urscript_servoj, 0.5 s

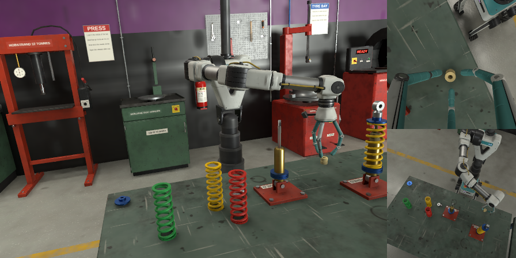R joints 90 -7 -99 61 -90 80 129, 521 213 49, 0 0 -100, -50 87 0, 50, tips 0 -31 199, 27 16 200, -27 16 200. Torso joints 305. Base. Camera 1388 -584 470, -94 24 -25, 27 96 -8
servoj([1.5722, -0.1173, -1.7320, 1.0726, -1.5652, 1.3995, 2.2465])
rq_move(182)
set_thumb([0.000, -0.031, 0.199])
set_index([0.027, 0.016, 0.200])
set_middle([-0.027, 0.016, 0.200])
set_torso([0.305])
set_base([0.000, 0.000, 0.0000])

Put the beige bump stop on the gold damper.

servoj([1.5505, -0.1221, -1.7434, 1.0510, -1.5761, 1.3815, 2.2328])
rq_move(193)
set_thumb([0.000, -0.028, 0.199])
set_index([0.023, 0.014, 0.199])
set_middle([-0.023, 0.014, 0.199])
